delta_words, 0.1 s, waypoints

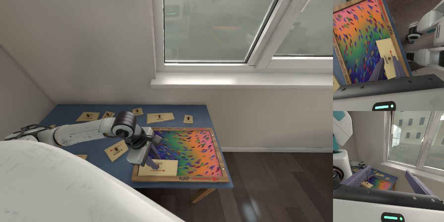R 435 63 -89, -47 13 87, 88 8 46, 128. L -46 518 192, 29 95 -6, -21 0 -98, 32. Base. Head 26 46. Camera 583, 0 72 70, 100 0 0

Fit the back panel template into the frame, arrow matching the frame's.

R left 1 up 1 near 1 L left 43 up 24 away 33 ccw 10 B500500500 E499499
